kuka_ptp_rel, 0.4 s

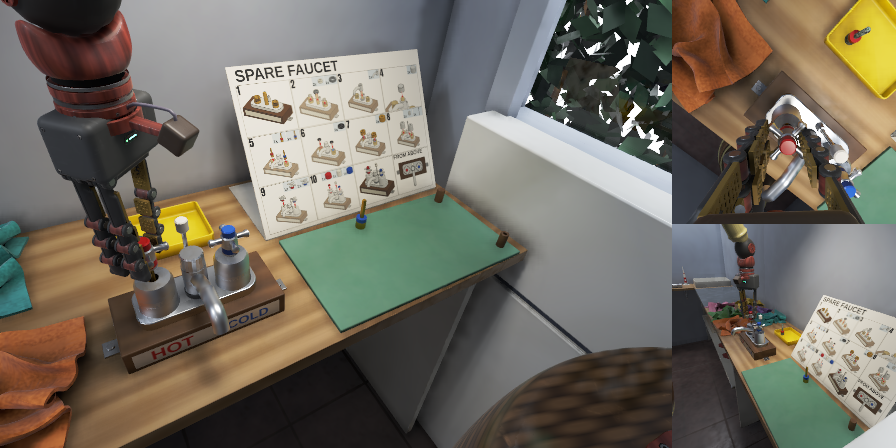R joints -44 19 37 89 -1 34 -21, 437 387 1016, 1 0 -100, 91 -42 1, 34. Torso joints 380. Camera 57 256 1350, 76 -20 -62, -19 -98 9

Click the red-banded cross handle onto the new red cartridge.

PTP_REL {A1 -0.05, A2 0.85, A3 0.30, A4 -0.47, A5 -0.01, A6 -0.68, A7 0.07}
GRIP(23.0)
